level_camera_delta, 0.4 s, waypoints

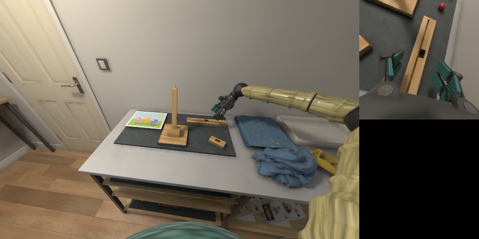R 263 498 732, -52 85 9, 10 -4 99, 79. Base. Camera 1409, 0 60 80, 100 0 0

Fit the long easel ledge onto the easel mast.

R507537503495503502500 B500500500
